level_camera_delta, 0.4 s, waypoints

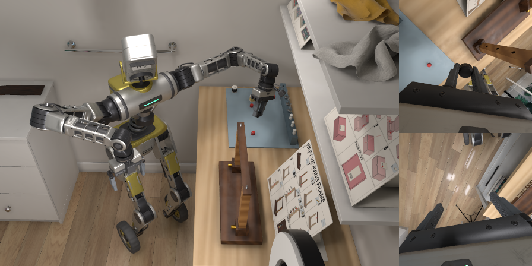R -267 1149 975, 0 100 0, 79 0 61, 110. L 268 1176 1392, -19 94 -29, -75 -33 -57, 29. Base. Camera 1437, 0 68 73, 100 0 0

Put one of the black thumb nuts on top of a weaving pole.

R500500500 L453427414518473494490 B500500500
